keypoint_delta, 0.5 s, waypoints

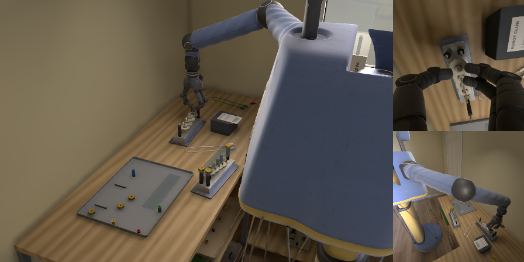R -11 1008 1989, 2 100 -3, 78 -3 -62, 21, tips 0 -23 159, 15 21 160, -15 20 160. Base. Camera 1127, 0 50 87, 100 -1 0

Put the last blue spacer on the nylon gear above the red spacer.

R459475428509499502492499497t500500500i500500500m500500500 B500500500
